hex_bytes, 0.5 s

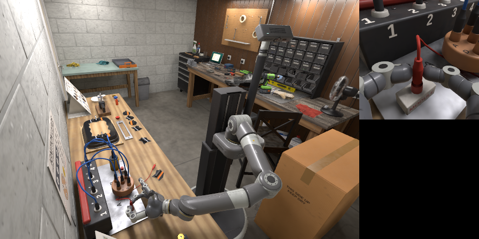R -192 798 568, -95 24 20, 20 -1 98, 12, tips 0 -21 158, 30 125 157, 0 14 161, -30 124 157. Base. Camera 867, 3 49 87, 100 -5 0

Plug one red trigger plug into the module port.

78F7FE81F8077FE81CFFF8009197738007578858006C570D80076487B800800800
